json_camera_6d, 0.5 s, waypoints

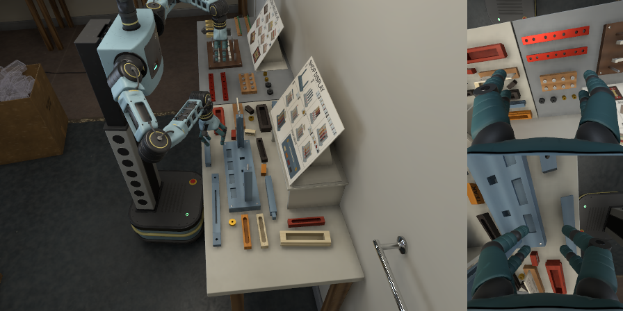R -79 -67 1529, 23 69 69, -97 7 25, 48, tips 19 -32 131, 19 33 131, -19 33 131, -19 -33 131. L -59 -515 1766, 4 69 73, 7 -73 68, 112, tips 19 66 131, 19 -66 131, -19 -66 131, -19 66 131. Base. Camera 1180, -4 -68 -73
{"right": {"position": [-0.079, -0.067, 1.529], "rotation": [-0.124, 0.724, -0.678, -0.966, 0.069, 0.250], "gripper": 0.048, "thumb": [0.019, -0.032, 0.131], "index": [0.019, 0.033, 0.131], "middle": [-0.019, 0.033, 0.131], "ring": [-0.019, -0.033, 0.131]}, "left": {"position": [-0.059, -0.515, 1.766], "rotation": [-0.997, -0.025, 0.072, 0.068, -0.726, 0.684], "gripper": 0.112, "thumb": [0.019, 0.066, 0.131], "index": [0.019, -0.066, 0.131], "middle": [-0.019, -0.066, 0.131], "ring": [-0.019, 0.066, 0.131]}, "base": [0.000, 0.000, 0.000]}

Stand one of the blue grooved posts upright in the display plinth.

{"right": {"position": [-0.123, -0.079, 1.572], "rotation": [0.069, 0.728, -0.682, -0.997, 0.077, -0.018], "gripper": 0.035, "thumb": [0.019, -0.030, 0.131], "index": [0.019, 0.030, 0.132], "middle": [-0.019, 0.030, 0.132], "ring": [-0.019, -0.030, 0.132]}, "left": {"position": [-0.059, -0.516, 1.766], "rotation": [-0.997, -0.026, 0.071, 0.067, -0.728, 0.682], "gripper": 0.112, "thumb": [0.019, 0.066, 0.131], "index": [0.019, -0.066, 0.131], "middle": [-0.019, -0.066, 0.131], "ring": [-0.019, 0.066, 0.131]}, "base": [0.000, 0.000, 0.000]}
